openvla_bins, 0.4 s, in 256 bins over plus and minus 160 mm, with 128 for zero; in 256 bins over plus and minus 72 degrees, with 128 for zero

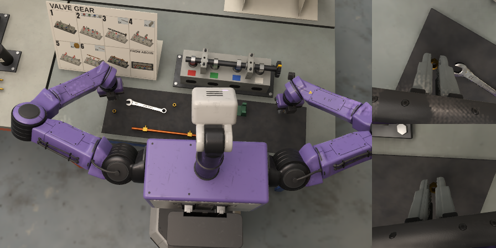R 388 -58 1502, 0 30 95, 99 -11 4, 12. L -288 -109 1521, 0 31 95, 99 -16 5, 12. Base. Camera 1448, 0 -31 -95

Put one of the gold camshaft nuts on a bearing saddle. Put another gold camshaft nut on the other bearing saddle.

96 69 91 128 109 69 0 198 99 102 129 116 93 0 128 128 128
